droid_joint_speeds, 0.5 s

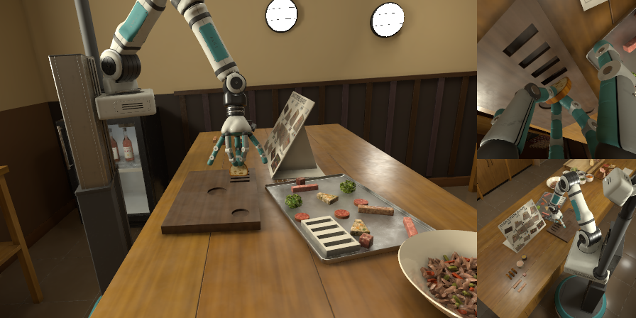R joints 39 39 115 -39 26 103, 401 -365 93, -9 -28 -96, -28 -92 29, 9, tips 0 -12 146, 89 -29 145, 7 10 147, -7 10 147, -96 -31 142. Torso joints 878. Base. Camera 163 -1274 402, 24 92 -30, 96 -27 -7

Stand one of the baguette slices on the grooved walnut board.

[0.00, 0.05, -0.01, -0.06, -0.02, 0.06, 1.00, 0.000, 0.000, 0.000, 0.000, 0.000, 0.000, 0.002, -0.001, -0.001, 0.000, 0.000, 0.000, 0.000, 0.000, 0.000, 0.000, 0.000, 0.000, 0.000]
